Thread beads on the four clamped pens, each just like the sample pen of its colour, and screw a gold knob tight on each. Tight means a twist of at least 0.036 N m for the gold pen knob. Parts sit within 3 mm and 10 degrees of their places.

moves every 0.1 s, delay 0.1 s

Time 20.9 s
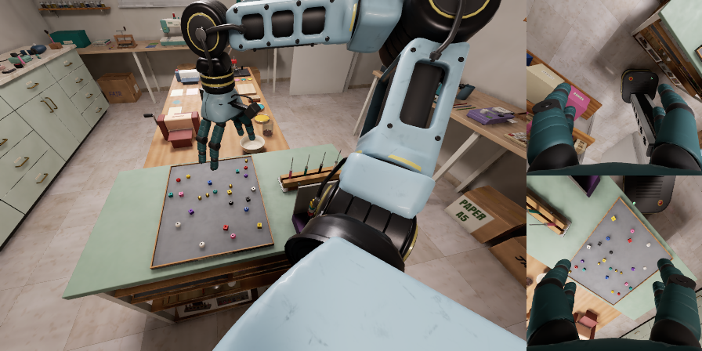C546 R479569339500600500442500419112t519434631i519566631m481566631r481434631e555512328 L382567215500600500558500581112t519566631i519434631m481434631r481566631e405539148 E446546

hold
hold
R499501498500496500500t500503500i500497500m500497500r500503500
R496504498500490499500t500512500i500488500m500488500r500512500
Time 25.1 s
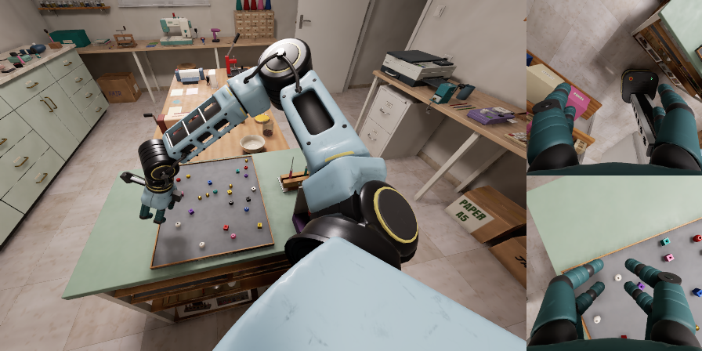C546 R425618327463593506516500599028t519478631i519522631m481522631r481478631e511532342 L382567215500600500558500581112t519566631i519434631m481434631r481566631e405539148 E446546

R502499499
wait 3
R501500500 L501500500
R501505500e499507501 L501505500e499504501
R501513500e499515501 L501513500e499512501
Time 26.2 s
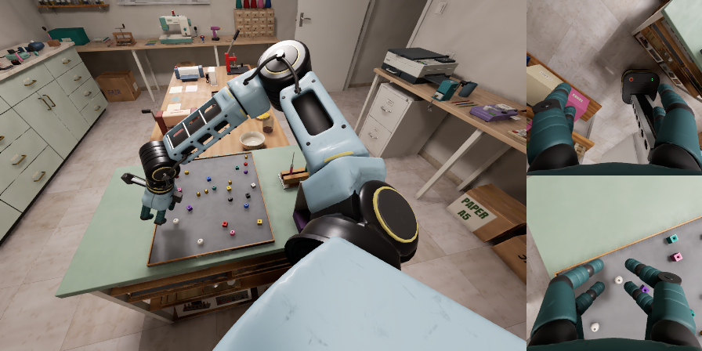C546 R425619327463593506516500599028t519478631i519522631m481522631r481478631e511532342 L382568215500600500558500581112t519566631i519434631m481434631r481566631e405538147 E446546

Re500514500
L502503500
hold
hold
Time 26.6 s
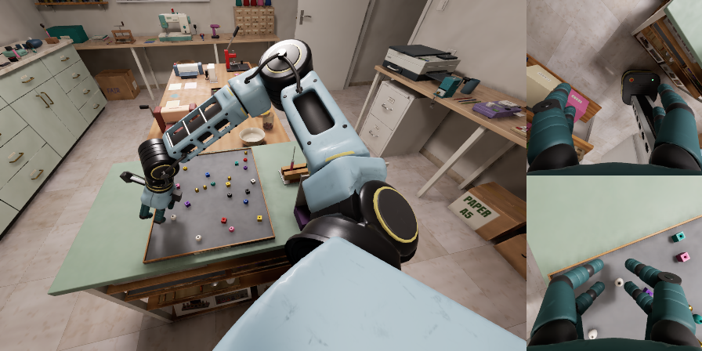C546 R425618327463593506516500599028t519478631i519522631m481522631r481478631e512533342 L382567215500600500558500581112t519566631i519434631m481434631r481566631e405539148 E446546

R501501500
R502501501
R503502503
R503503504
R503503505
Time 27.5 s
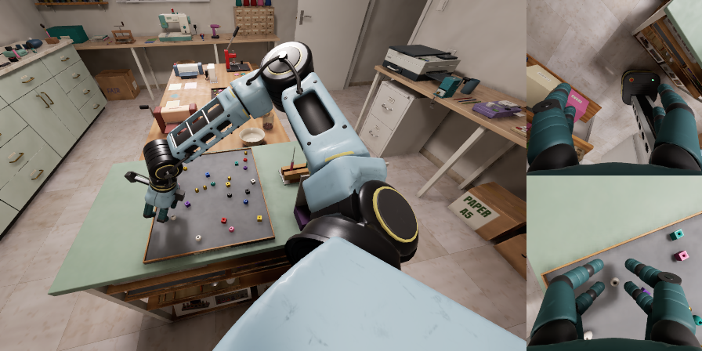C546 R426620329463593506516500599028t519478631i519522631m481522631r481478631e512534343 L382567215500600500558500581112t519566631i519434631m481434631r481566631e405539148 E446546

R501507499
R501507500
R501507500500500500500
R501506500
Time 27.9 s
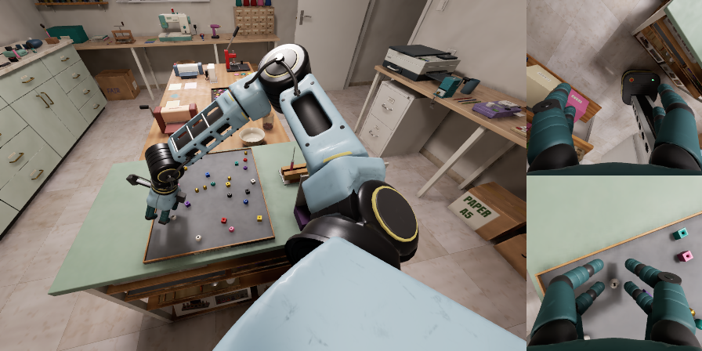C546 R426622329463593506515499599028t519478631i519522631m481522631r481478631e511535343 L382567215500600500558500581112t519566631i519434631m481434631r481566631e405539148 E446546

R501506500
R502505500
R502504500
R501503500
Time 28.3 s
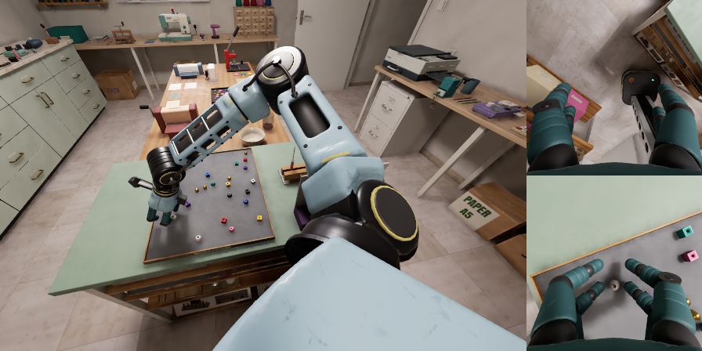C546 R426624329463593506515500599028t519478631i519522631m481522631r481478631e511535343 L382567215500600500558500581112t519566631i519434631m481434631r481566631e405539148 E446546

R501503499
R501503499
R501503500
R501503500
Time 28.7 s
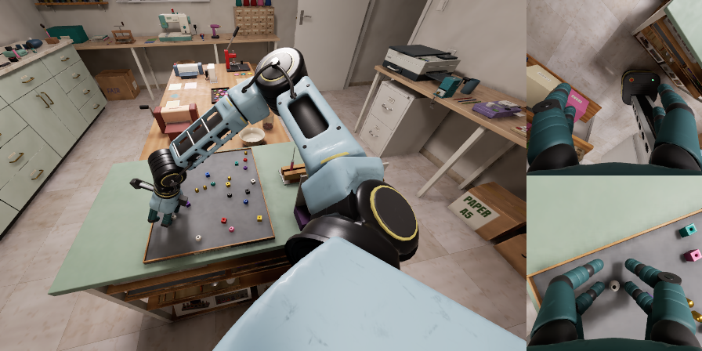C546 R426626329463593506515500599028t519478631i519522631m481522631r481478631e510536343 L382567215500600500558500581112t519566631i519434631m481434631r481566631e405539148 E446546

R501503500
R501503500
R501499500
hold
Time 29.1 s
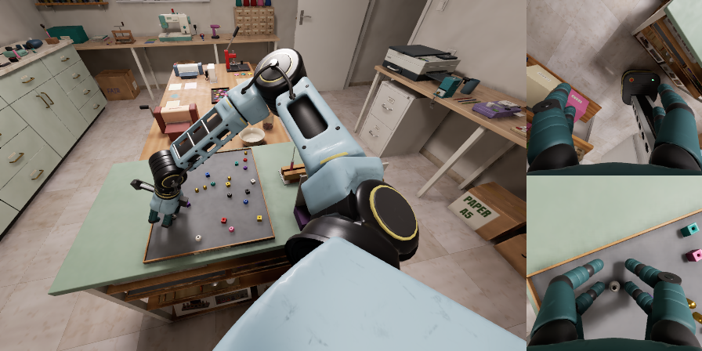C546 R426627329463593506515500599028t519478631i519522631m481522631r481478631e510536343 L382567215500600500558500581112t519566631i519434631m481434631r481566631e405539148 E446546

hold
hold
hold
hold
Rt500504500i500495500m500495500r500505500
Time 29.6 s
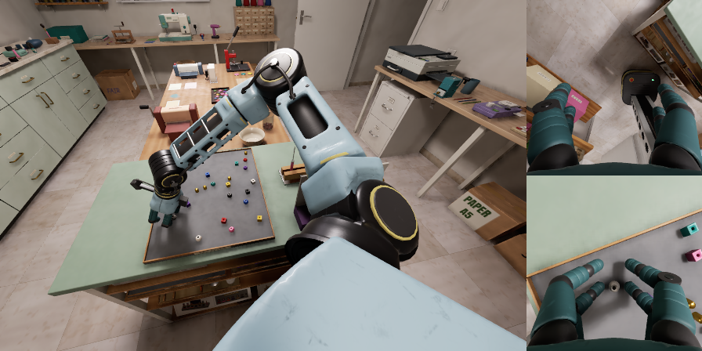C546 R426626329463593506515500599028t519478631i519522631m481522631r481478631e510536343 L382567215500600500558500581112t519566631i519434631m481434631r481566631e405539148 E446546

R501498499
Rt500504500i500495500m500495500r500505500
R501499500499500500500t500504500i500495500m500495500r500505500
R501500500t500504500i500495500m500495500r500505500
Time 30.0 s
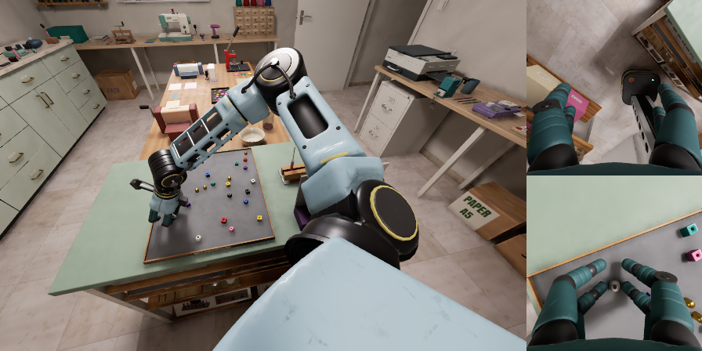C546 R426626328463593506515500599018t519483631i519517631m481517631r481483631e510536342 L382567215500600500558500581112t519566631i519434631m481434631r481566631e405539148 E446546

Rt500504500i500495500m500495500r500505500
Rt500504500i500495500m500495500r500505500
Rt500504500i500495500m500501500r500500499
Rt500504500i500495500m500501499r500500499
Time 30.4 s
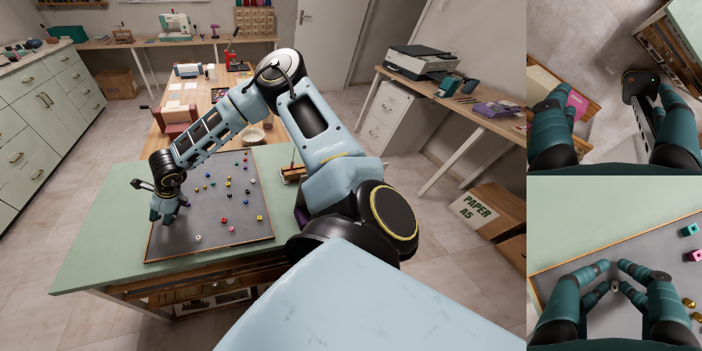C546 R426626329463593505515500599007t519488631i519511631m481514632r481486632e510536343 L382567215500600500558500581112t519566631i519434631m481434631r481566631e405539148 E446546

Rt500504500i500495500m500500499
Rt500505500i500495500
Rt500505500
Rt500501499i500497498m500496499r500503499
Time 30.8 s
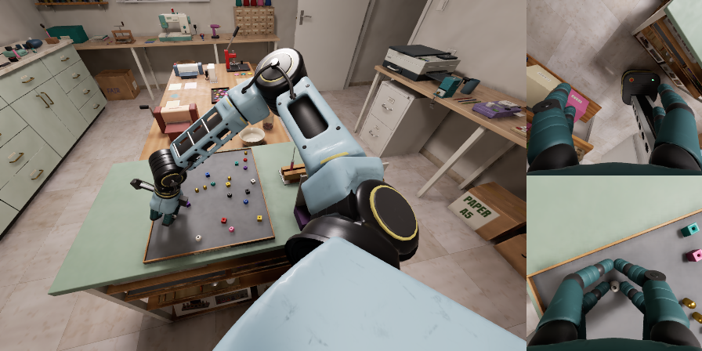C546 R426626329463593505515500599000t519493631i519507631m481515631r481485631e510536343 L382567215500600500558500581112t519566631i519434631m481434631r481566631e405539148 E446546

Rt500501498i500495497m500495498r500505498
R501499500
R501497500t500503499i500495498m500494499r500506499
R501490500m500495499
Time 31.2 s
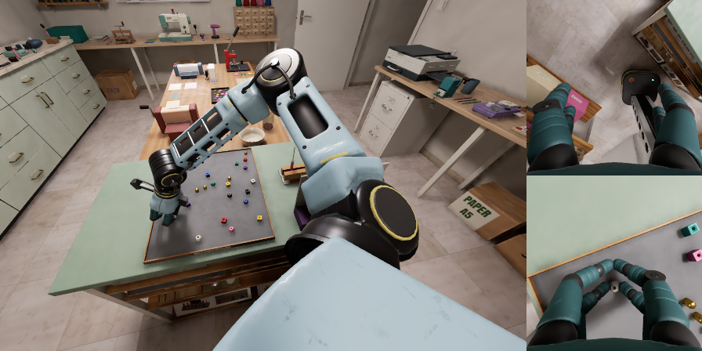C546 R426626329463593505515500599000t519492630i519505630m481514630r481486630e510536343 L382567215500600500558500581112t519566631i519434631m481434631r481566631e405539148 E446546

R503482500500501500500
R512473504500504500500
R524467510500508500500t500503499
R541466517500514500500
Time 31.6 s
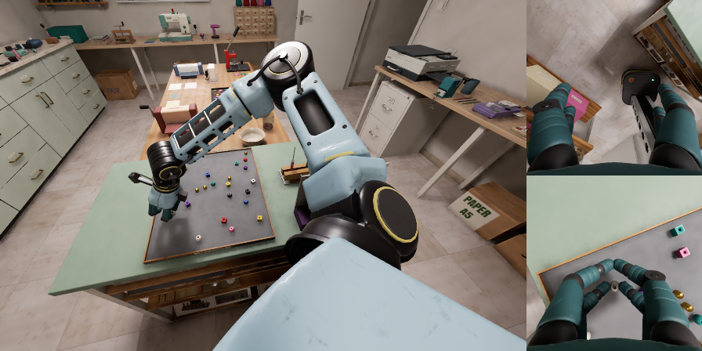C546 R428619329463593506518500598000t519493631i519506631m481514631r481487631e513534343 L382567215500600500558500581112t519566631i519434631m481434631r481566631e405539148 E446546

R555468524500519500500e558486501
R564471527500522499500r500505498
R567472528500523499500i500495498
R568473527500523499500
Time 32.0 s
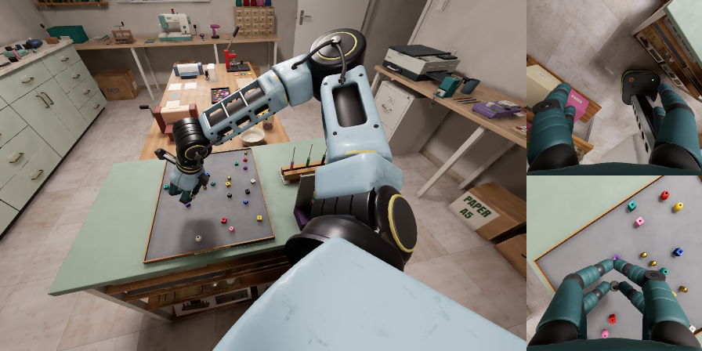C546 R446608338465592514539501592000t519493631i519506631m481514631r481487631e533529343 L382567215500600500558500581112t519566631i519434631m481434631r481566631e405539148 E446546

R568474527500523499500t500502499
R567474526500523498500i500496498
R567475524500523498500e551595482
R567476523500524498500e534595476
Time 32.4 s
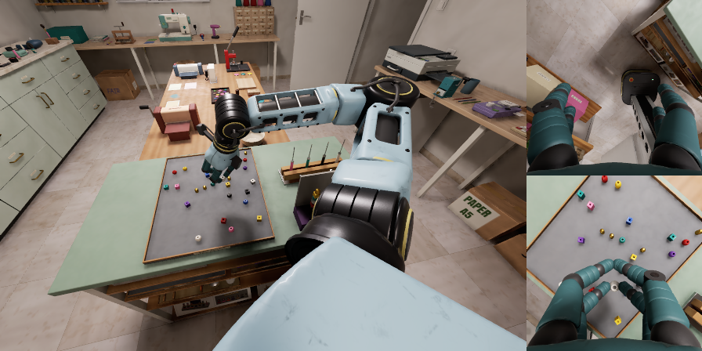C546 R469598348469592523562501578000t519493631i519506631m481514631r481487631e560546341 L382567215500600500558500581112t519566631i519434631m481434631r481566631e405539148 E446546

R570478524500525498500e522577471
R572479523500525497500e518551471
R574480521500525497500e522526471
R575481519500525497500e526509471
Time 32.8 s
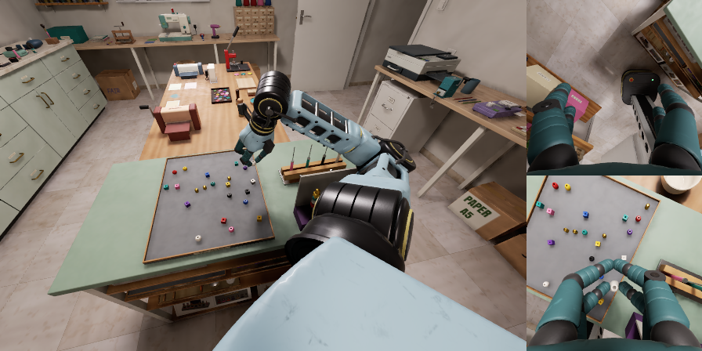C546 R493590356476592530581503558000t519493631i519506631m481514631r481487631e571576331 L382567215500600500558500581112t519566631i519434631m481434631r481566631e405539148 E446546

R574483517500525497500e530499470
R568486513500523497500e529495470
R560491509500520497500e525494471
R544499505501514498500t500502499e520495474
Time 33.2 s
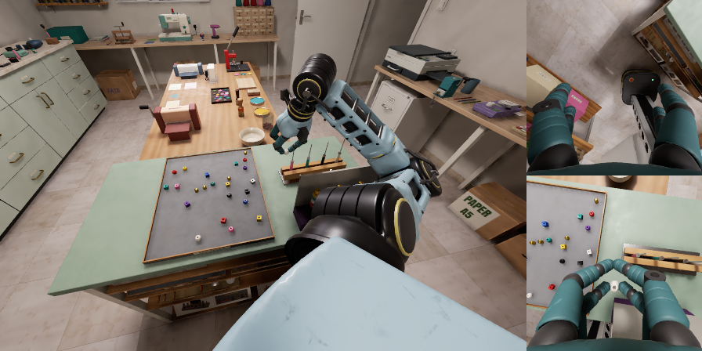C546 R518585362486593535594502533000t519493631i519506631m481514631r481487631e580580319 L382567215500600500558500581112t519566631i519434631m481434631r481566631e404539148 E446546

R529506502501509498500e514499479
R515507500e508500487
hold
hold
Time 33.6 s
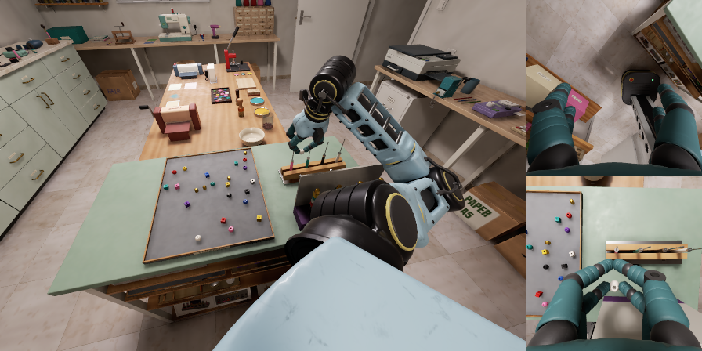C546 R527586363491593536597500523000t519493630i519506630m481514631r481487631e586579312 L381567215500600500558500581112t519566631i519434631m481434631r481566631e404539148 E446546

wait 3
R501500499
hold
hold
R500501505i500497498
R498502512
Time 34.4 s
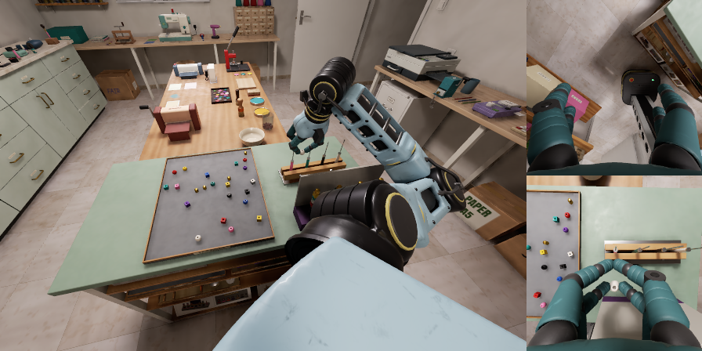C546 R527586363491593537597500523000t519493630i519506630m481514631r481487631e586579311 L382567215500600500558500581112t519566631i519434631m481434631r481566631e405539148 E446546

R497504522
R496505529t500501499
R496504529
R497503523
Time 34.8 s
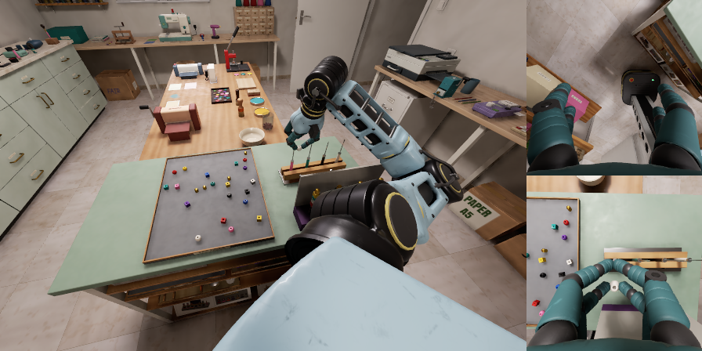C546 R526588371492593536597500523000t519492630i519506630m481514631r481487631e585577314 L382567215500600500558500581112t519566631i519434631m481434631r481566631e405539148 E446546

R499501513
hold
Rt500502500
R500500499
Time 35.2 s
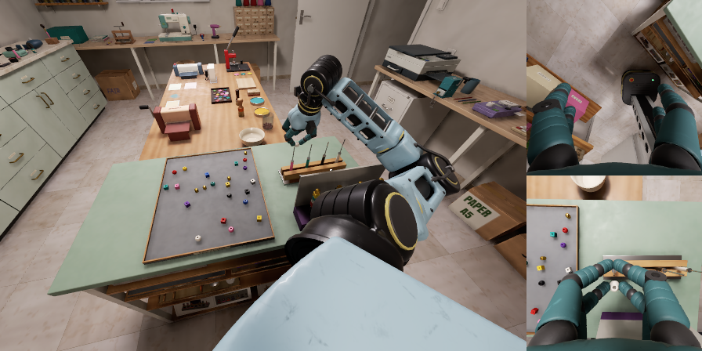C546 R525589376492593536597500523000t519492630i519506630m481514631r481487631e584575317 L382567215500600500558500581112t519566631i519434631m481434631r481566631e405539148 E446546

hold
R500500500
R499501505t500502499i500496499
R497502510
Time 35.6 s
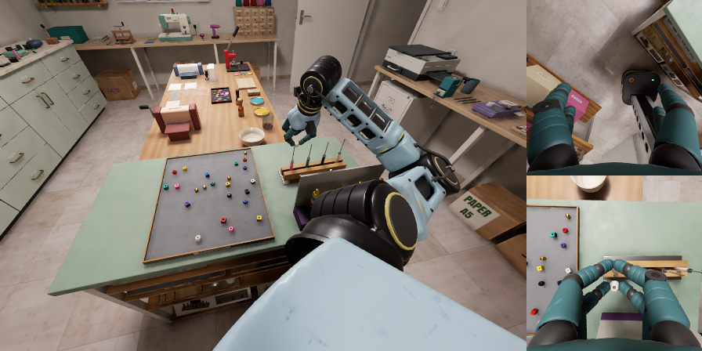C546 R525589376491593536597500523000t519492631i519506630m481514631r481487631e584575317 L382567215500600500558500581112t519566631i519434631m481434631r481566631e405539148 E446546

R497503510
R499503505
R500504501
R501504499
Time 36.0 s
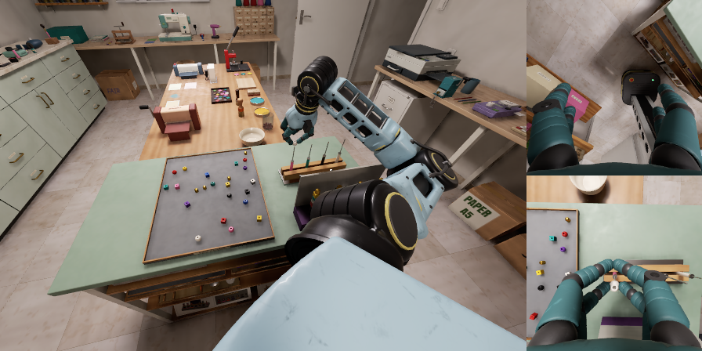C546 R524590379492593536597500523000t519492630i519506630m481514631r481487631e583574318 L382567215500600500558500581112t519566631i519434631m481434631r481566631e405539148 E446546

R501506499
R501509499
R501514499
R501519499
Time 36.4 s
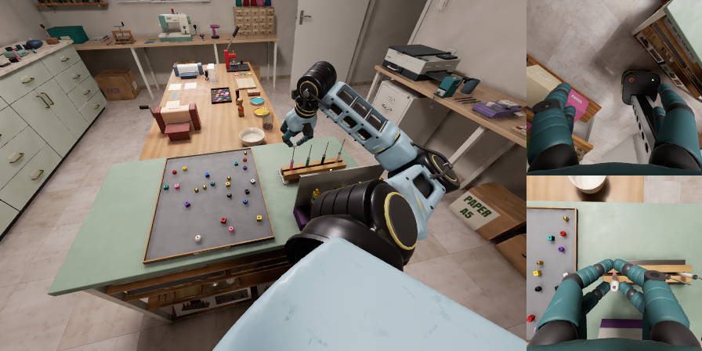C546 R524593379492593537597500523000t519492630i519506630m481514631r481487631e584575318 L382567215500600500558500581112t519566631i519434631m481434631r481566631e405539148 E446546

R500522499
R500523499e500511493
R500523499e500513492
R501522499
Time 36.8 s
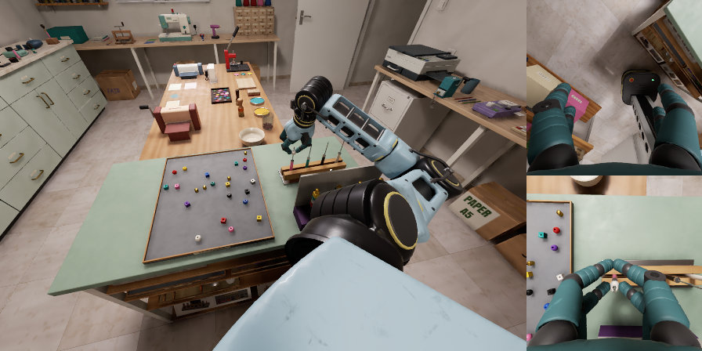C546 R524601379492593537597500523000t519492630i519506630m481514631r481487631e584577315 L382567215500600500558500581112t519566631i519434631m481434631r481566631e405539148 E446546

R501518499
R501512499
hold
hold
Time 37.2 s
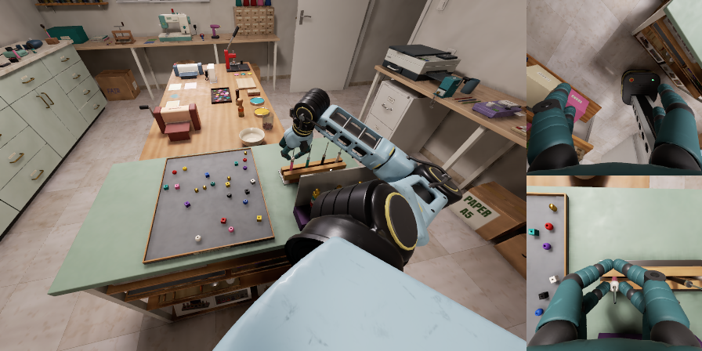C546 R524607379492593537597500523000t519492630i519506630m481514631r481487631e585580313 L382567215500600500558500581112t519566631i519434631m481434631r481566631e405539148 E446546

hold
Rt500501499i500497498
R500498499t500497500i500502500m500499499r500501499
R500497499t500489501i500512501m500505500r500494500
R500495499t500484501i500519501m500509500r500490500
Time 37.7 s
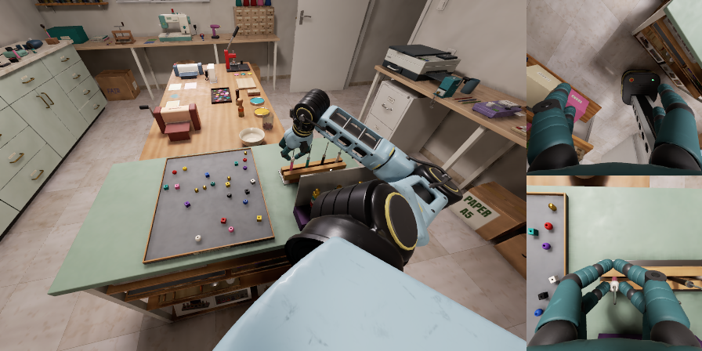C546 R524607379491593536597500523000t519490630i519507630m481514631r481486631e585580313 L382567215500600500558500581112t519566631i519434631m481434631r481566631e405539148 E446546

R501491499m500509500
R501486499r500494500
R501481499
R500477499
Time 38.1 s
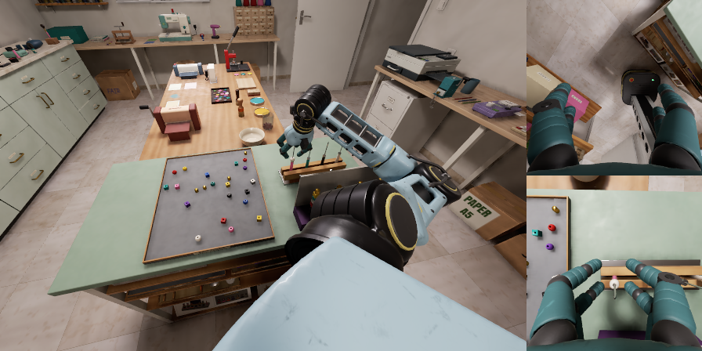C546 R524603379491593537597500523032t519476631i519524631m481523631r481477631e584580313 L382567215500600500558500581112t519566631i519434631m481434631r481566631e405539148 E446546

R500475500t500501500i500499500
R500475500i500499500
R501479499
R501484499
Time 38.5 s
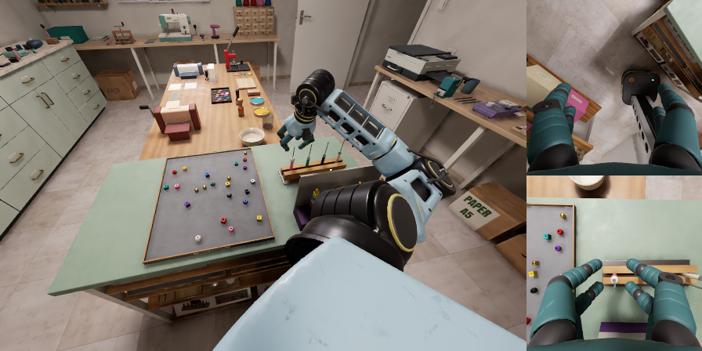C546 R524595379491593537597500523031t519476631i519524631m481524631r481476631e583578316 L382567215500600500558500581112t519566631i519434631m481434631r481566631e405539148 E446546

R501491499
hold
hold
hold
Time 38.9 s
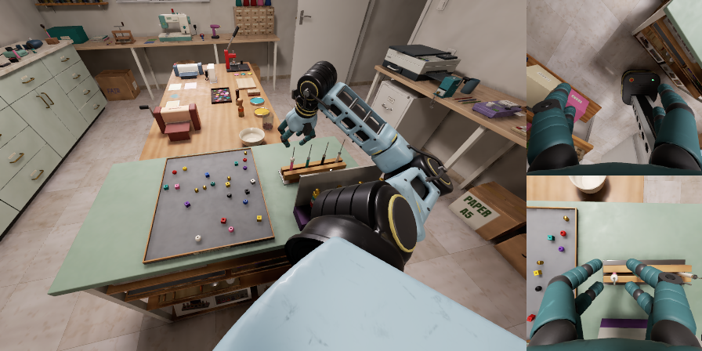C546 R525592379491593536597500523031t519477631i519524631m481524631r481476631e582577318 L382567215500600500558500581112t519566631i519434631m481434631r481566631e405539148 E446546

R500499499
R500495499e500494501 L501495499e500496500
R500487499e500487500 L501488499e500488500
R501478499e500478500 L501478499e500479500
R501471499e500473501 L501471499e500473501
R501468499e499472503 L500468499e500472502
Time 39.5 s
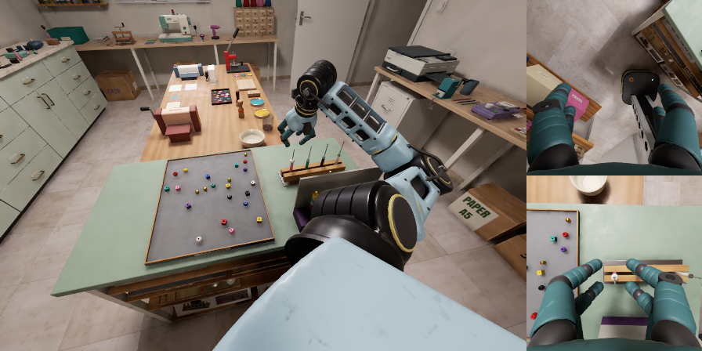C546 R524592379491593537597500523031t519477631i519524631m481524631r481476631e582577318 L382567215500600500558500581112t519566631i519434631m481434631r481566631e405539148 E446546

R500472499e499474502 L500472499e500475501
R500474499e499475501 L500475499e500476501
R501475499e500475500 L501475499e500476500
R501475499e500476500 L501476499e500476500
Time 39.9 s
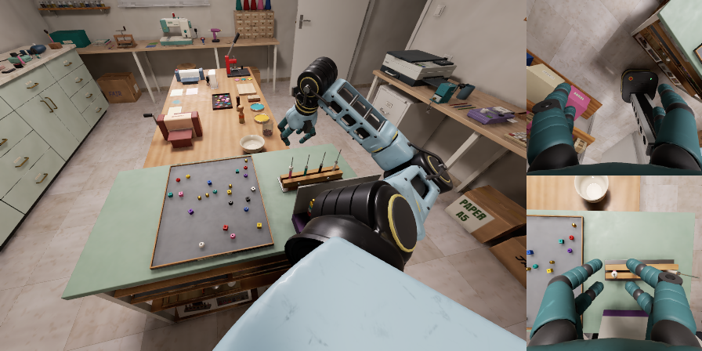C546 R524590379491593537597500523031t519477631i519524631m481524631r481476631e582576319 L381565215500600500558500581112t519566631i519434631m481434631r481566631e404538148 E446546

R501478499e500477499 L501478499e500477500
R501483499e501478498 L501483499e500479498
hold
hold
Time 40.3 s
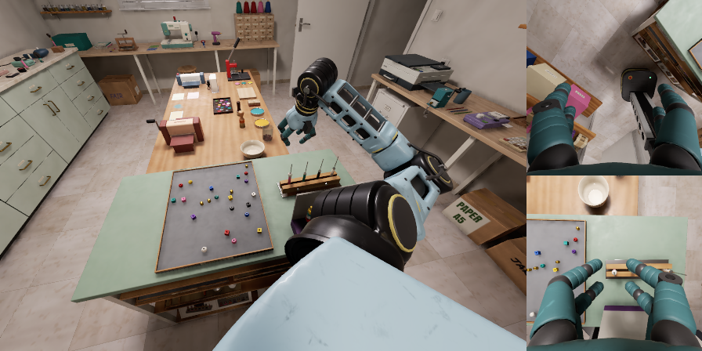C546 R524591379491593536597500523031t519477631i519524631m481524631r481476631e582576318 L382566215500600500558500581112t519566631i519434631m481434631r481566631e404539148 E446546

hold
hold
R500499499
R498500499
R495503499499499501500
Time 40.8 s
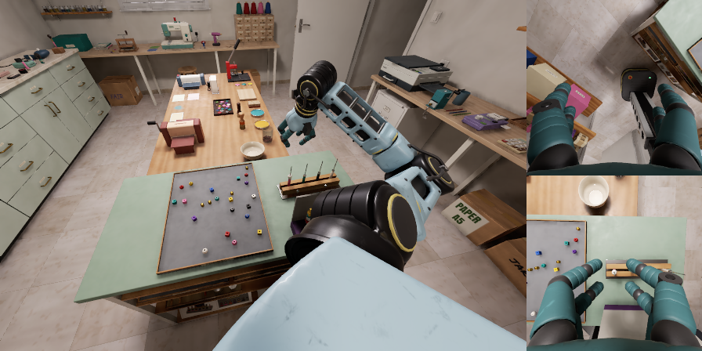C546 R524592379492593536597500523031t519477631i519524631m481524631r481476631e583577318 L382567215500600500558500581112t519566631i519434631m481434631r481566631e405539148 E446546

R489506499498499502500e496503504
R483510498498498504500e492507505
R476514497497498505500e490510507
R470517496497497505500e488511509
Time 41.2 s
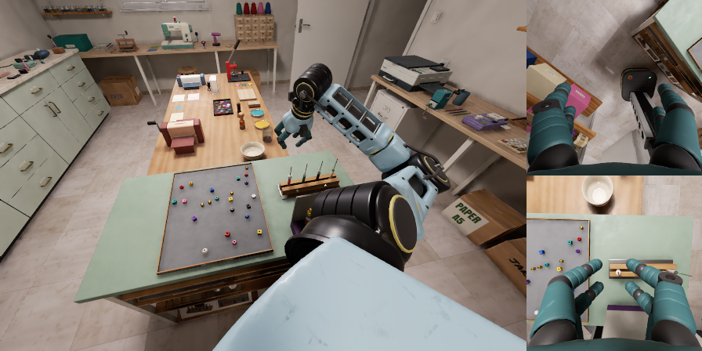C546 R521594379489593535597502524031t519477631i519524631m481524631r481476631e581577319 L382567215500600500558500581112t519566631i519434631m481434631r481566631e405539148 E446546

R464519494496496506500e485511511
R458520492496495506500e483511512
R452521490496494507500e480511514
R447522487496493507500e477511515
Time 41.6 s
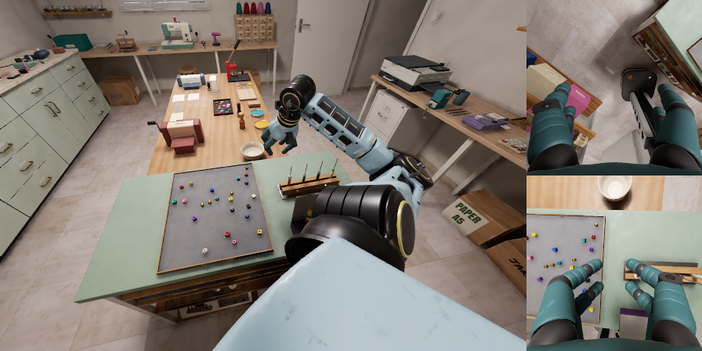C546 R509601378482594530596509528031t519477631i519524631m481524631r481476631e577581323 L382567215500600500558500581112t519566631i519434631m481434631r481566631e405539148 E446546

R444522484496493507500e475510516
R442521480496493506500e474508517
R442520477497492505500e473505517
R443519475497492504500e472503517
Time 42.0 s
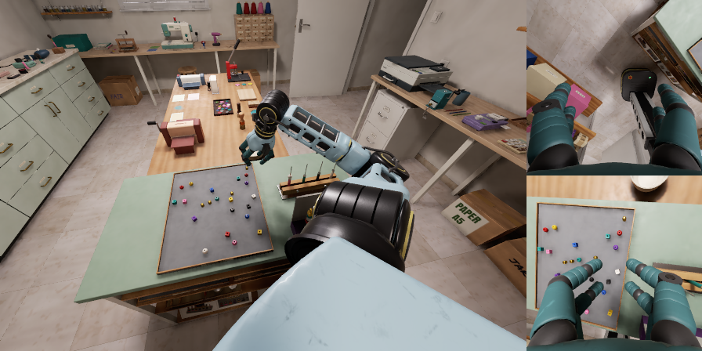C546 R489609373474594523592517534031t519477631i519524631m481524631r481476631e568584329 L382567215500600500558500581112t519566631i519434631m481434631r481566631e405539148 E446546

R446519474498492504500e472500517
R450519474499492503500e473498516
R455519475500493502500e475493516
R461520477501494501500e477490515
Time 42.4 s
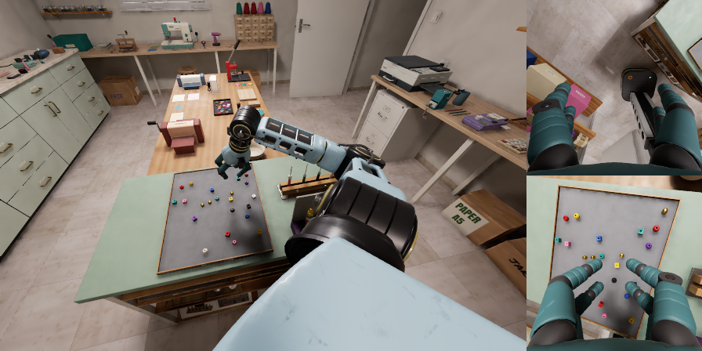C546 R470616364470594518588520542031t519477631i519524631m481524631r481476631e558584335 L382567215500600500558500581112t519566631i519434631m481434631r481566631e405539148 E446546

R469521480502495500500e479487514
R476521483503495499500e482482514
R484521488504497498500e484480513
R491522493504498497500e487480511
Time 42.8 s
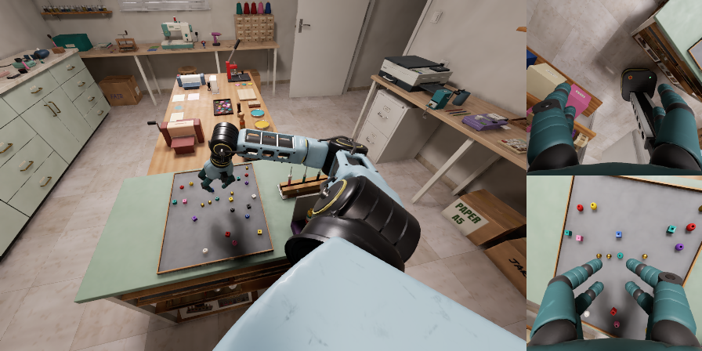C546 R458624357470593519586518548031t519477631i519524631m481524631r481476631e550580340 L382567215500600500558500581112t519566631i519434631m481434631r481566631e405539148 E446546

R497522498504499497500e489481509
R502521502504500497500e492480508
R507519506504501497500e493480507
R511518509504502496500e495481506
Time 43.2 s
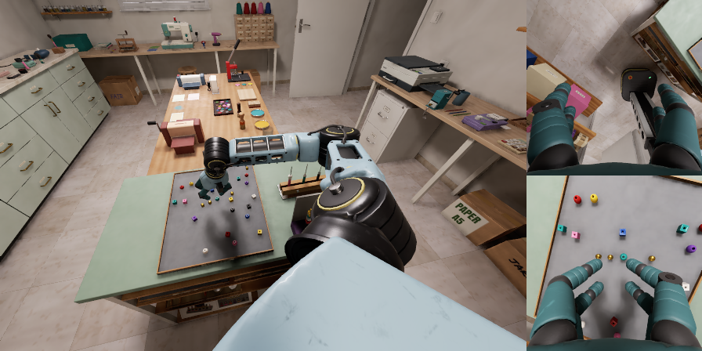C546 R455632356474594523585512551031t519477631i519524631m481524631r481476631e546573344 L382567215500600500558500581112t519566631i519434631m481434631r481566631e405539148 E446546

R514516511504503496500e497484504
R515515511504503496500e498486503
R516513512504503497500e500488502
R515511511503503498500e500488502
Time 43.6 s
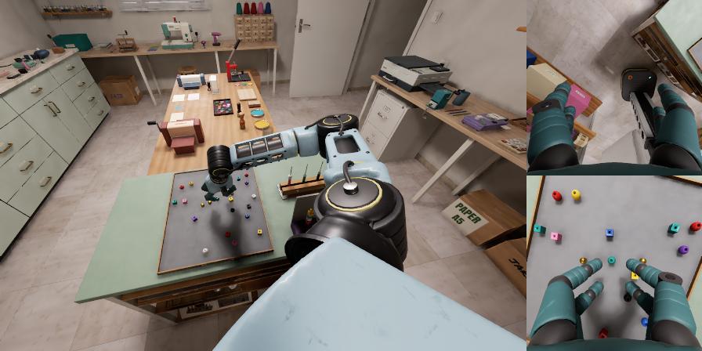C546 R459638360479593529587505548031t519477631i519524631m481524631r481476631e545567345 L382567215500600500558500581112t519566631i519434631m481434631r481566631e405539148 E446546

R514509510503503498500e499490502
R512507508502503498500e500494501
R510505506e499494501
R507503504501501499500e500498500
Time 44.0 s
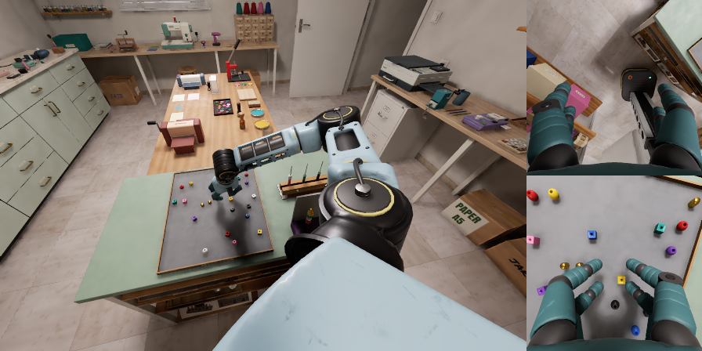C546 R464641364482593533589501545031t519477631i519524631m481524631r481476631e546563346 L382567215500600500558500581112t519566631i519434631m481434631r481566631e405539148 E446546

Re500499500
hold
hold
hold
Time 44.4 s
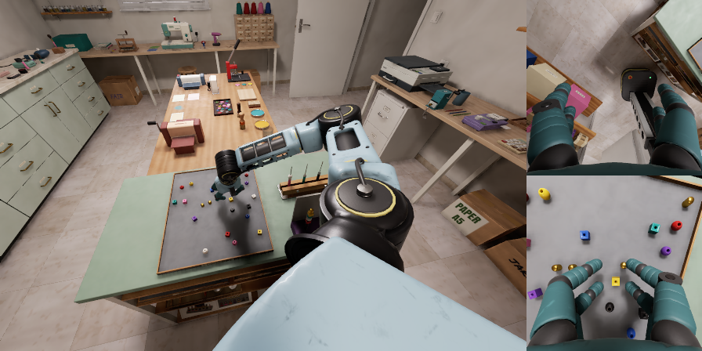C546 R466643365483593534590500545031t519477631i519524631m481524631r481476631e546563346 L382567215500600500558500581112t519566631i519434631m481434631r481566631e405539148 E446546

R501508501t500505500i500495500m500495500r500505500
R502516502
R502518502t500505500i500495500m500495500r500505500
R501512501t500505500i500495500m500495500r500505500
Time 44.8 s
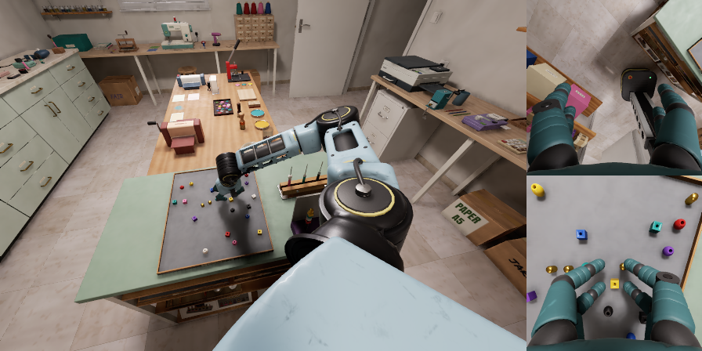C546 R466646365484593534590500544023t519481631i519520631m481520631r481480631e545563346 L382567215500600500558500581112t519566631i519434631m481434631r481566631e405539148 E446546

R501506500t500505500i500495500m500495500r500505500
Rt500505500i500495500m500495500r500505500
Rt500505500i500495500m500495500r500505500
Rt500505500i500495500m500495500r500505500
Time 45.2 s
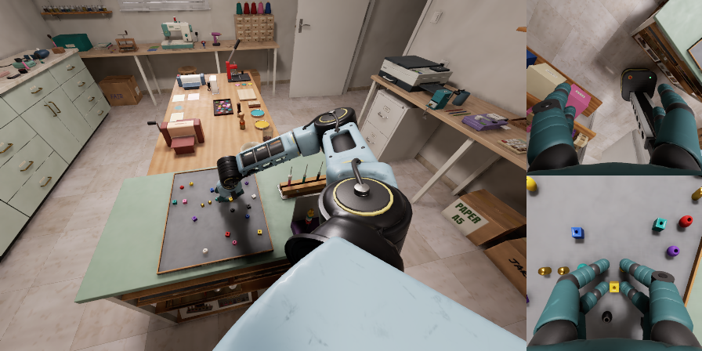C546 R466649366483593534590500545011t519487631i519514631m481515631r481485631e544564346 L382567215500600500558500581112t519566631i519434631m481434631r481566631e405539148 E446546

Rt500506500i500495500m500500499r500501500
Rt500506500i500495500m500501500r500500499
Rt500505500i500495500
Rt500501499i500499499m500499499r500502499
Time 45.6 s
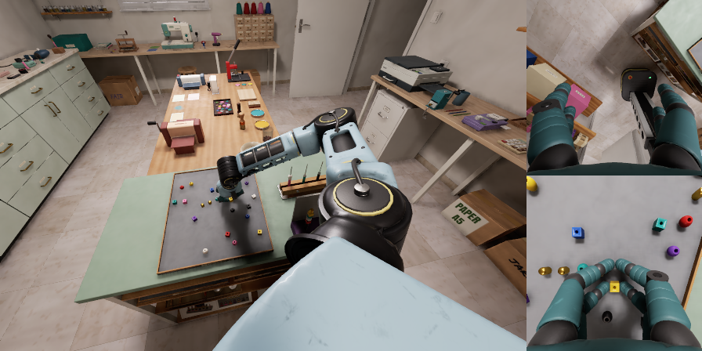C546 R466649366483593534590500545000t519494631i519509631m481515631r481486631e544564346 L382567215500600500558500581112t519566631i519434631m481434631r481566631e405539148 E446546

Rt500503498i500495497m500493498r500507498
Rt500507496i500489494m500488495r500513495
Rt500510495i500485492m500483493r500517493
R501498499t500503499i500494498m500493498r500507498
R501492499t500501500i500497499m500496499r500504499
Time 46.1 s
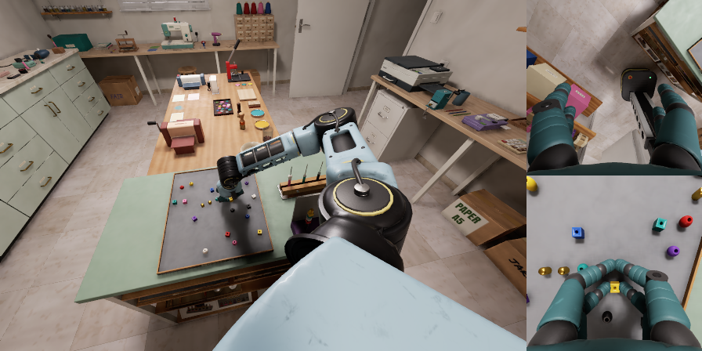C546 R466649366483593534590500545000t519496630i519507630m481513631r481488630e544564346 L382567215500600500558500581112t519566631i519434631m481434631r481566631e405539148 E446546

R502483499
R508472501500501500500t500501499i500497499m500495498
R518463503500502500500
R534458506500503500500
